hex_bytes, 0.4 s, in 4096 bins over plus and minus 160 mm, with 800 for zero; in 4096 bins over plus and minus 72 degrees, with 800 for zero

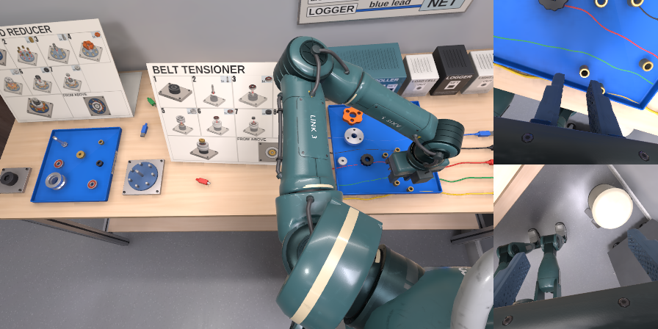R 730 534 21, 0 100 0, 85 0 -53, 110. L 323 723 254, 0 100 0, 99 0 13, 26. Base. Camera 790, -9 92 39, 100 10 0

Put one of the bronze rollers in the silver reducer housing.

8008008008008008000007FD88782E8028017DAC29800800800
